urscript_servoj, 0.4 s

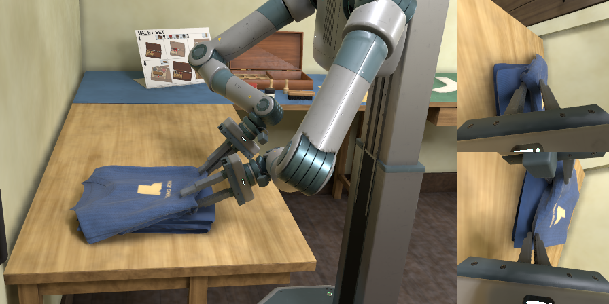R joints 56 13 -120 121 2 -101 27, 443 0 74, 70 6 -71, 71 5 70, 7. L joints 38 35 -108 114 -38 -94 21, 502 168 68, 92 7 -37, 37 3 93, 36. Torso joints 876. Base. Camera 604 1425 710, -15 -92 -37, -99 14 5
servoj([0.9740, 0.2238, -2.0910, 2.1040, 0.0294, -1.7652, 0.4638]) # right
rq_move(242) # right
servoj([0.6573, 0.6121, -1.8838, 1.9980, -0.6642, -1.6473, 0.3616]) # left
rq_move(184) # left
set_torso([0.876])
set_base([0.000, 0.000, 0.0000])

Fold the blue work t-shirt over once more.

servoj([0.9739, 0.2236, -2.0919, 2.1072, 0.0287, -1.7684, 0.4637]) # right
rq_move(245) # right
servoj([0.6608, 0.6153, -1.8819, 2.0076, -0.6690, -1.6533, 0.3539]) # left
rq_move(193) # left
set_base([0.000, 0.000, 0.0003])
